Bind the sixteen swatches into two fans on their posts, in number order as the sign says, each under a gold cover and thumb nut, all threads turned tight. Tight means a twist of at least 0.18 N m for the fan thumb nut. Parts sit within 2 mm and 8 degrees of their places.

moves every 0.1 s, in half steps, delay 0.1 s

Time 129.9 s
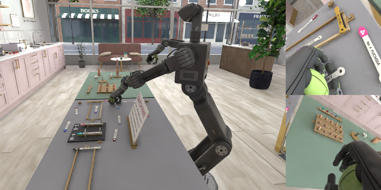C518 R524576680500600500402500519008t518530607i518563608m506543574r490541566l479539560e623537685 L452643601500600500593500536008t518470606i518437607m507457574r490460566l478461560e496576537

Lt500498500i500502500
Lt500495500i501504501
hold
Li501504501
Lt500498500i500505500
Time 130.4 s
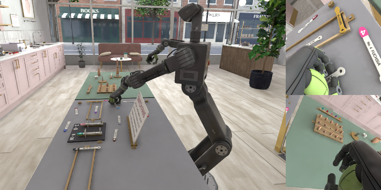C518 R524576680500600500402500519008t518530607i518563608m506543574r490541566l479539560e623537685 L452643601500600500593500536002t518465607i519441608m507457574r490460566l478461560e496576537

Li500505500
Lt500502499i500501499
Lt500499498i500502498m500500498r500500498l501499498
Lm500500497r500500497l501500497
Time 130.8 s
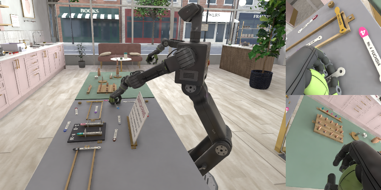C518 R524576680500600500402500519008t518530607i518563608m506543574r490541566l479539560e623537685 L452643601500600500593500536002t518466606i519443607m507457574r490460565l479461559e496576537

Lt500497499i500502500m500500497l501500497
Lm500500497r500500497l500500497
Lm500500497r500500497
Lt500497499m500500497l500499498
